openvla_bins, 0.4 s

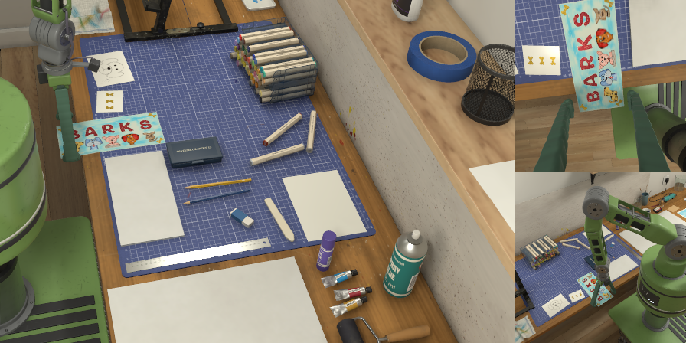R -484 -91 1860, -8 70 71, 28 70 -66, 140. Camera 1306, 8 -70 -71

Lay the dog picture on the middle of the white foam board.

128 131 131 128 128 128 255
